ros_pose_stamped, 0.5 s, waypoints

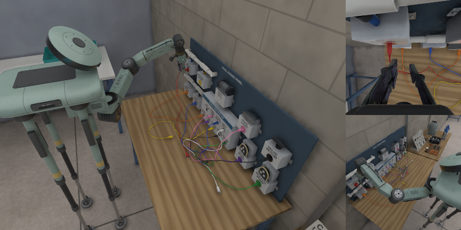R 806 282 299, 21 16 -97, 1 -99 -16, 30. Base. Camera 227 -1086 1072, 27 73 -63, 94 -35 0
pose: {position: {x: 0.8065, y: 0.2819, z: 0.2990}, orientation: {x: -0.991, y: 0.005, z: -0.105, w: 0.079}}
gripper: {position: 0.0297}
base: {forward: 0.0000, left: 0.0000, turn_left: 0.000}

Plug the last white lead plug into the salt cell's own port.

pose: {position: {x: 0.7399, y: 0.0871, z: 0.2791}, orientation: {x: -0.974, y: 0.194, z: -0.111, w: 0.039}}
base: {forward: 0.0002, left: 0.0001, turn_left: 0.000}
